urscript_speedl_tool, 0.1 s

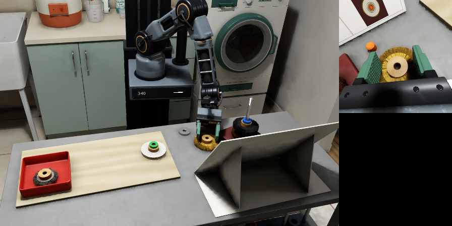R 177 769 983, -11 43 -90, -99 -1 12, 60. Camera 814, 2 57 82, 100 -4 0

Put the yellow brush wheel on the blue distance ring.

speedl(in_tool([-0.006, -0.001, 0.005, 0.00, 0.00, 0.00]), a=5)
rq_move(93)
